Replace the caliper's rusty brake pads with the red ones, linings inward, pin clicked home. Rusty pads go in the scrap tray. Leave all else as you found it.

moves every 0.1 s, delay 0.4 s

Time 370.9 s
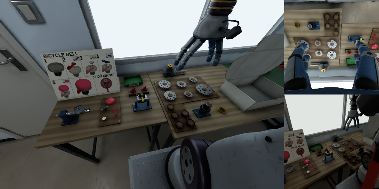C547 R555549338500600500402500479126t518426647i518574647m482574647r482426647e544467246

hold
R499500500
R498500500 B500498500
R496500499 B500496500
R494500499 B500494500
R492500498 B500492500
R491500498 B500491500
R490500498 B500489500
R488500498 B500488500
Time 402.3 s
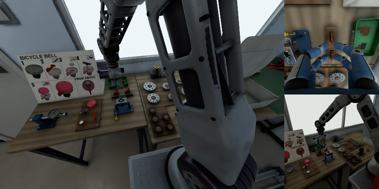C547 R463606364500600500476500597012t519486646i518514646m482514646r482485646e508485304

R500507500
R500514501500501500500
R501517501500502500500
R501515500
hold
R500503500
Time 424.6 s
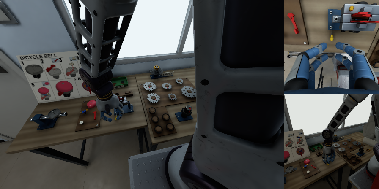C547 R465612312501600498597500524021t519481646i518519646m482518647r482482646e512475280

hold
hold
hold
hold
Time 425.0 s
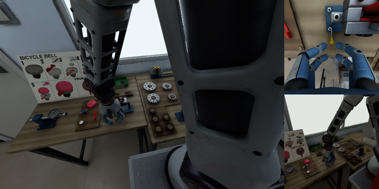C547 R465619312501600498597500522021t519481646i518519646m482518647r482482646e507477283

R500507499
R500515499
R501519499500501500500
R501516499
R500510499
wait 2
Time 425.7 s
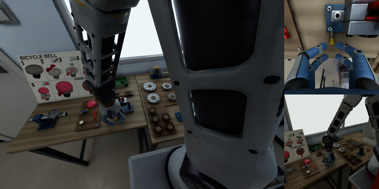C547 R465621312501600498597500522021t519481646i518519646m482518647r482482646e505478285

Rt500501501m500498500r500501500
Rt500504500i500496500m500495500r500505500
hold
Rt500505500m500495500r500505500
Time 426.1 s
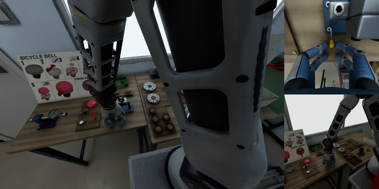C547 R465626312501600498598500522021t519482646i518519646m482518647r482482646e503480286

Rt500505500i500496500m500495500r500505500
Rm500495500r500505500
Rt500505500i500496501m500495500r500505500
Rt500505500i500496500m500495500r500505500
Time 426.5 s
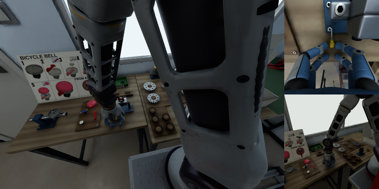C547 R465625312500600498598500522016t519484646i518516646m482514647r482486647e503480286

Rt500501500i500501500m500495500r500505500
Rt500505498i500494498m500495498r500505498
Rt500512494i500483492m500485492r500515492
Rt500519490i500473486m500475484r500524485
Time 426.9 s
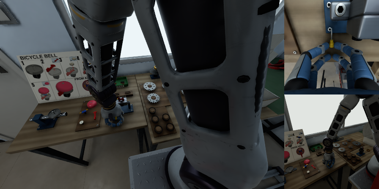C547 R465625312500600498598500522010t519488647i518513647m482509647r482491647e503480286

Rt500520489i500471484m500474483r500526483
Rt500520490i500472485r500525484
Rm500475485r500525485
hold
hold
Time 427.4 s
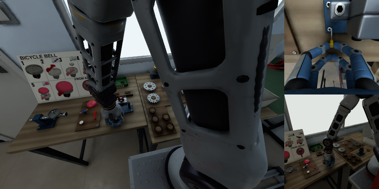C547 R465626312500600498598500522006t519489646i518512646m482505646r482495646e503480286

R501495499
R501487498
R503475496499500500500
R506467495498500500500
R515462497497500499500
R523463501495500499500
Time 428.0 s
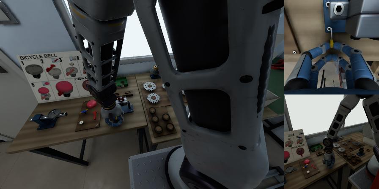C547 R465625312500600498598500522006t519490646i518512646m482505645r482495645e503480286

R524468504495500499500
R520475506495500499500
R511485509
R504494511498500499500
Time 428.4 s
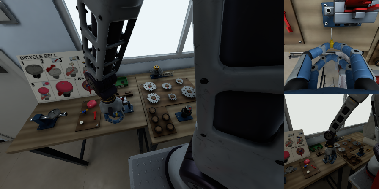C547 R470610310501600495598500522006t519490646i518512646m482505645r482495645e514474279

R500499507
hold
hold
hold
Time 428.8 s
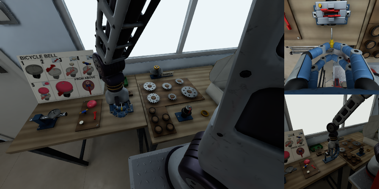C547 R476602313501599489598501521006t519490646i518512646m482505645r482495645e524471275

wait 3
R499500502500499500500
R498501503500498500500
R498501504
R499500504
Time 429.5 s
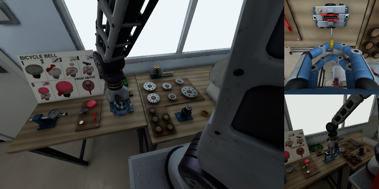C547 R477601314502599489598500521006t519490646i518512646m482505645r482495645e523471277

R500500504
R500500504
hold
hold
